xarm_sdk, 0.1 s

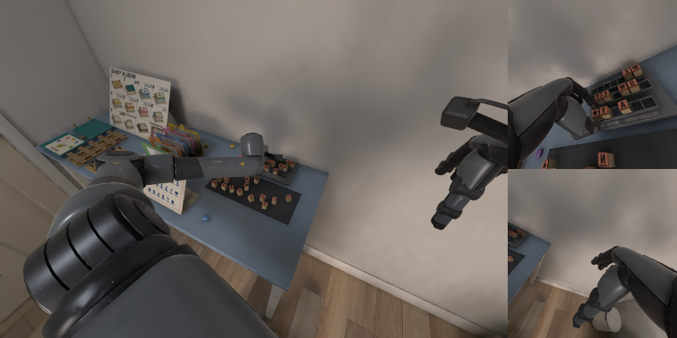R 441 -53 382, 0 0 -100, 100 0 0, 96, tips 17 -13 122, 29 106 123, 6 107 125, -18 107 121. L 581 409 41, 4 0 -100, -86 -51 -3, 11, tips 17 -27 123, 25 -65 125, 6 -45 69, -13 -40 62. Camera 112 53 621, 53 45 -72, 65 -76 0
right.set_servo_cartesian([440.6, -52.6, 382.0, -180.0, 0.0, 90.0])
right.set_gripper_position(850)
right.move_thumb(16.8, -12.7, 121.9)
right.move_index(29.1, 106.0, 123.5)
right.move_middle(5.6, 107.0, 124.6)
right.move_ring(-18.0, 106.8, 121.1)
left.set_servo_cartesian([580.6, 408.9, 41.4, -178.0, -1.2, -59.5])
left.set_gripper_position(100)
left.move_thumb(16.9, -27.1, 123.4)
left.move_index(25.2, -65.3, 124.6)
left.move_middle(5.6, -44.6, 69.1)
left.move_ring(-13.2, -40.1, 62.4)

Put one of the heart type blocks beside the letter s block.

left.set_servo_cartesian([580.7, 409.0, 42.2, -178.0, -1.2, -59.5])
left.set_gripper_position(104)
left.move_thumb(16.9, -26.4, 123.5)
left.move_index(24.8, -65.6, 124.6)
left.move_middle(5.6, -44.2, 73.4)
left.move_ring(-13.2, -40.1, 66.4)
